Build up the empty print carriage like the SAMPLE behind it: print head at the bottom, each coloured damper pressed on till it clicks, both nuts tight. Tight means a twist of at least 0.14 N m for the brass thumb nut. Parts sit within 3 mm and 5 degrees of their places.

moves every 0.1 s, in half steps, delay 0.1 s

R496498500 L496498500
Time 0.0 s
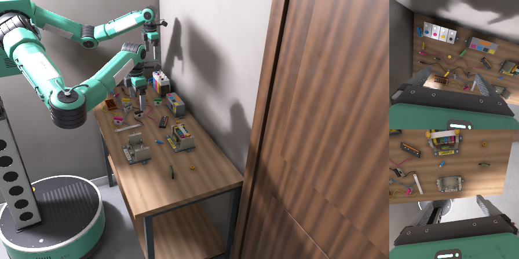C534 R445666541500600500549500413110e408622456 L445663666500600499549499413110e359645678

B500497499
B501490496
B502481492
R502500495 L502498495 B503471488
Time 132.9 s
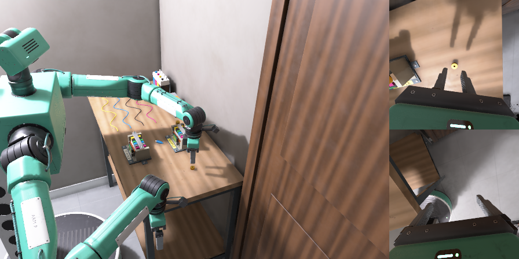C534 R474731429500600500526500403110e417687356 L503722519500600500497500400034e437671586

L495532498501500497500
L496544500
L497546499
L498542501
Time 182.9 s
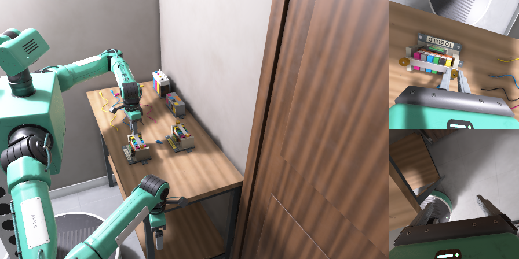C534 R474731429500600500526500403110e417687356 L434716559500600500469500595018e397663645

L498498501500614500500
L498498501500612500500e500496500
L498498501499604498500
L498498501499588498500
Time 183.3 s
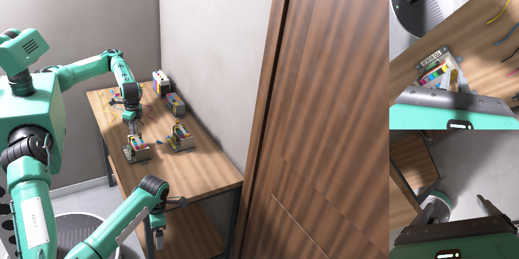C534 R474731429500600500526500403110e417687356 L434716559500600500547500588018e397663645

L498498501502554499500
hold
hold
hold
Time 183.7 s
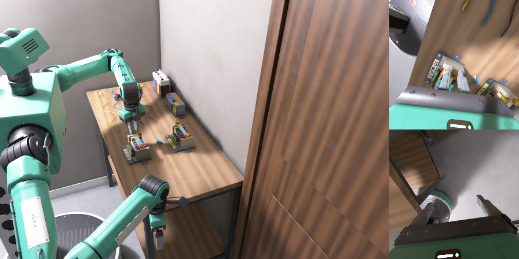C534 R474731429500600500526500403110e417687356 L434716559500600500573500568018e397663645

L498498501500460500510
L498498501500420500500e502494499
L498498501500394500500
L498498501499384498500
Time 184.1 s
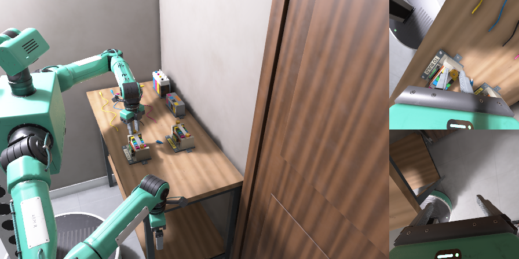C534 R474731429500600500526500403110e417687356 L434716560500600500544500590028e397662645

L497498499499378498500
L498500501500378500500
L498500501498378501500e500502500
L498498501498376501500
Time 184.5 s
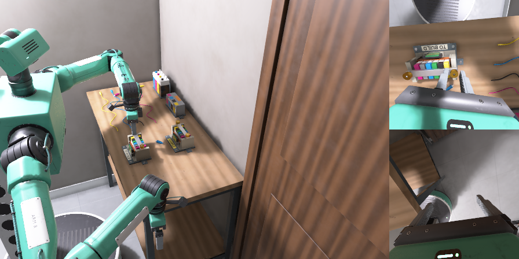C534 R474731429500600500526500403110e417687356 L434716559500600500461500592028e397664645

L496498502500378500500
L498500501500378500500e502502499
L498498501500378500500
L498498501500376500500
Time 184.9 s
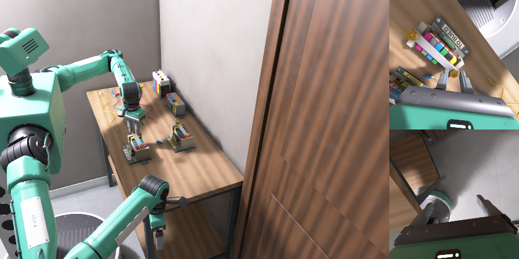C534 R474731429500600500526500403110e417687356 L434716559500600500404500529028e397664645

L497500499500378500500e504502498
L498500501499378498500
L498498501499378498500
L498498501498378501500e500502500
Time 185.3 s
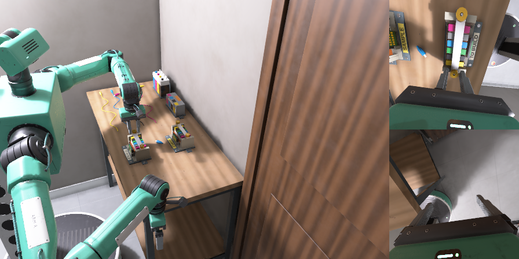C534 R474731429500600500526500403110e417687356 L434716560500600501417501444028e397665645

L497498499498378501500
L498500501498376501500
L496500502500376500500
L496500502500378500500e500502500
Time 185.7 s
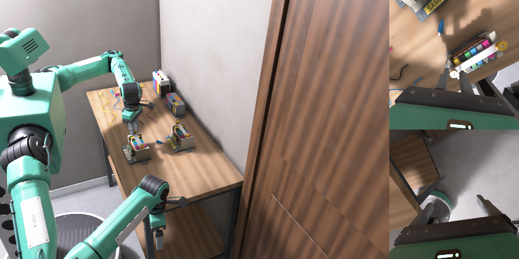C534 R474731429500600500526500403110e417687356 L434716559500600500490500400028e397666645

L497498499499380498500
L498498501499378498500
L498500501498378501500e500500500
L498498501498380501500
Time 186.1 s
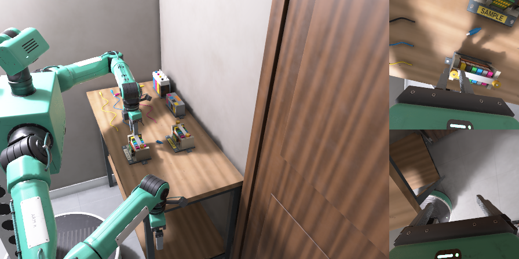C534 R474731429500600500526500403110e417687356 L434716559500600500569500428028e397666645

L498498501500388500500
L496500502500408500500
L498500501499444498500
L498498501499478498500
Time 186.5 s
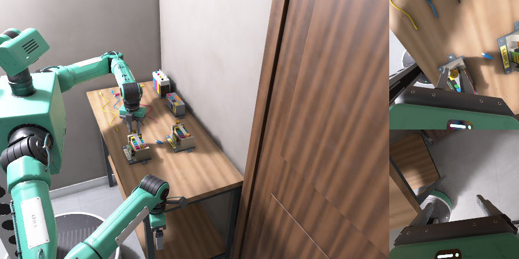C534 R474731429500600500526500403110e417687356 L434717560499600500600501492028e397667645

hold
hold
L498498501500536500472
L498498501500574500500
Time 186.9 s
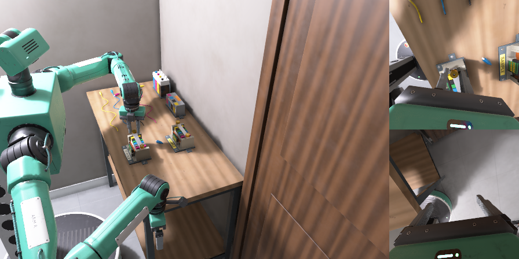C534 R474731429500600500526500403110e417687356 L434716559500600500600500495028e397667645

L498498501500598500500e502490499
L498500501500610500500
L498500501502612499500
L498500501502614499500
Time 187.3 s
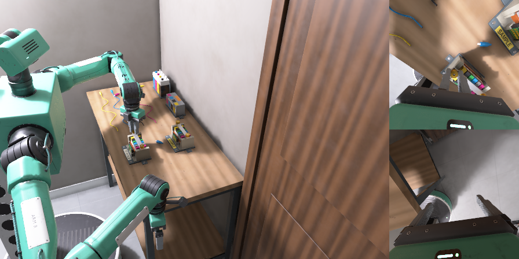C534 R474731429500600500526500403110e417687356 L434716559500600500572500431018e397665645

L498500501502614499500
L496498502500614500500
L496498502502612499500e500496500
L496498502502608499500
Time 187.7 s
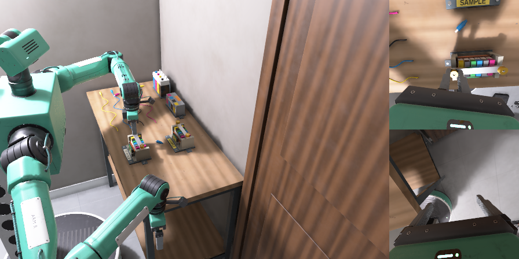C534 R474731429500600500526500403110e417687356 L434716559500600500499500400018e397665645

L496498502502584499500
L496498502501556502500
L496498502501540502500
L498498501500538500500
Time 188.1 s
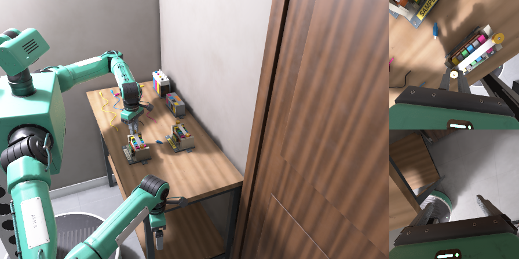C534 R474731429500600500526500403110e417687356 L434716559500600500448500415018e397665645

L498498501502538499500e501494502
L498498501502542499500
L498498501500568500500
L498498501500594500500
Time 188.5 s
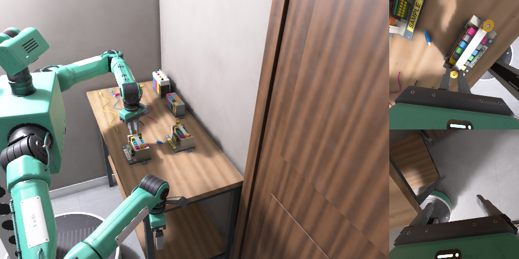C534 R474731429500600500526500403110e417687356 L434716559500600501425500434018e397664645

L498498501500610500500
L498498501502614499500e501494502
L498498501501612497500
L498498501500612500500
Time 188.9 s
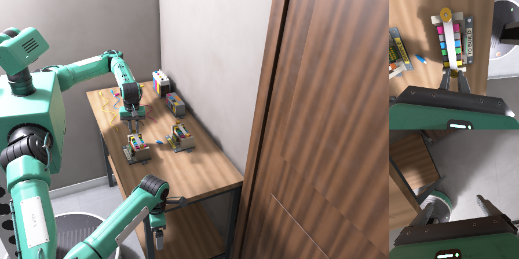C534 R474731429500600500526500403110e417687356 L434716559500600500400500506018e397664645

L498498501500614500500
L498498501499614498500e498492501
L498498501501614497500
L498498501502614499500
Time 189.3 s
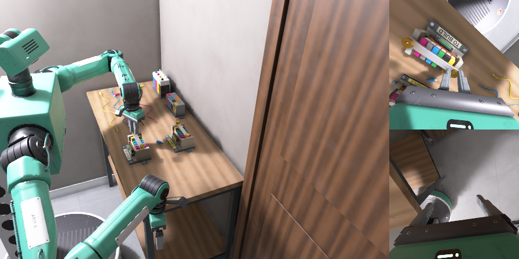C534 R474731429500600500526500403110e417688356 L434716559500600500443500582018e397663645

L498498501500614500500
L498498501500614500500
L498498501500614500500
L498498501500612500500e500496500
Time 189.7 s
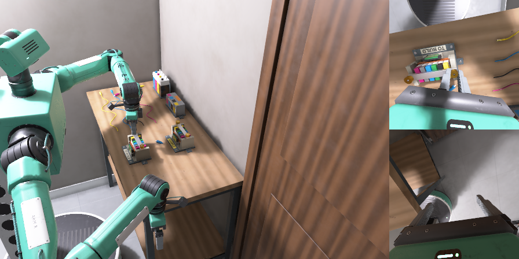C534 R474731429500600500526500403110e417688356 L434716559500600500511500599018e397663645

L498498501500604500500
L498498501499588498500
L498498501499552498500
L498498501500520500500
